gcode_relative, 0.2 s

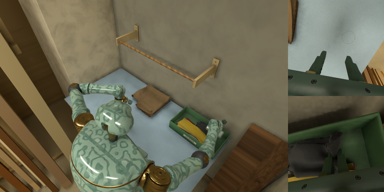R 697 -318 41, 37 -5 -93, -12 -99 1, 9. L 371 301 171, 0 1 -100, -100 0 0, 49. Base. Camera -163 -378 1158, 54 46 -70, 63 -78 -2

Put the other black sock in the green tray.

T1 G91 G1 X0.7 Y-5.0 Z0.4 A0.0 B0.5 C-0.2 S25.8
